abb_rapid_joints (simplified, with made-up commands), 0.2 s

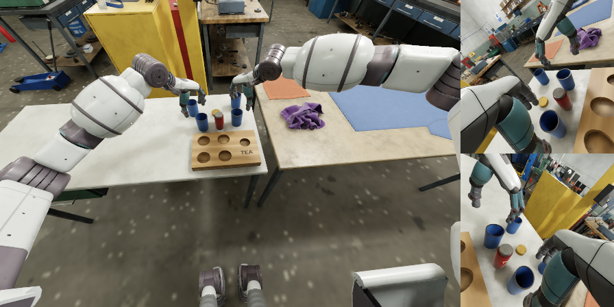R joints 109 45 -101 98 68 -42 29, 793 -115 960, 2 1 -100, 83 56 3, 83, tips 21 6 153, 30 109 154, 6 110 154. L joints 73 39 -50 99 58 -68 6, 773 109 957, 1 -1 -100, -76 65 -2, 83, tips 21 -6 153, 30 -110 155, 6 -110 154. Torso joints 491. Base. Camera 180 -6 1444, 55 -5 -84, -9 -100 0
T_ROB_R: MoveAbsJ [109.4,45.0,-101.4,98.0,68.3,-42.0,29.3], v10, fine, tool0;
T_ROB_R: g_MoveTo 82.6;
T_ROB_R: Set_thumb [21.2,6.4,153.2];
T_ROB_R: Set_index [30.0,109.2,154.5];
T_ROB_R: Set_middle [5.8,109.6,154.4];
T_ROB_L: MoveAbsJ [72.8,38.8,-50.1,99.4,58.4,-68.1,5.7], v10, fine, tool0;
T_ROB_L: g_MoveTo 83.2;
T_ROB_L: Set_thumb [21.2,-6.1,153.1];
T_ROB_L: Set_index [29.9,-109.7,154.6];
T_ROB_L: Set_middle [6.0,-109.6,154.3];
Set_torso [491.1];
Set_base [0.0,0.0,0.0];

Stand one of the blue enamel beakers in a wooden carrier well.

T_ROB_R: MoveAbsJ [108.5,42.5,-102.2,95.1,68.9,-41.2,27.9], v150, fine, tool0;
T_ROB_R: Set_thumb [21.3,6.9,153.1];
T_ROB_R: Set_index [29.9,109.3,154.4];
T_ROB_R: Set_middle [5.8,109.8,154.4];
T_ROB_L: MoveAbsJ [72.5,36.7,-51.3,97.2,56.3,-67.4,6.4], v150, fine, tool0;
T_ROB_L: g_MoveTo 83.1;
T_ROB_L: Set_thumb [21.2,-6.2,153.1];
T_ROB_L: Set_index [29.9,-110.2,154.6];
T_ROB_L: Set_middle [6.0,-109.4,154.2];
Set_base [0.0,0.1,0.0];
